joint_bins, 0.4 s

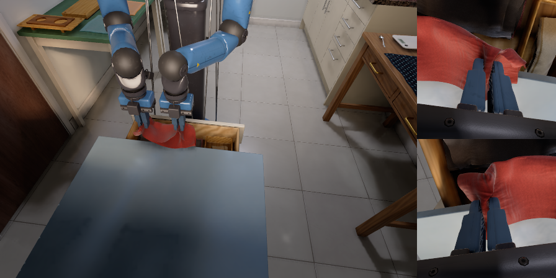R joints -26 -2 104 0 -102 26, 389 -63 182, 0 0 -100, -1 100 0, 10. L joints -27 -2 104 0 -102 28, 385 58 182, 0 0 -100, 0 100 0, 10. Torso joints 757. Base. Camera 892 199 727, -65 -5 -76, -11 99 3

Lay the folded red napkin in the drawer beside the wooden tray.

121 115 131 128 138 135 21 121 116 131 128 138 135 21 128 128 128 128
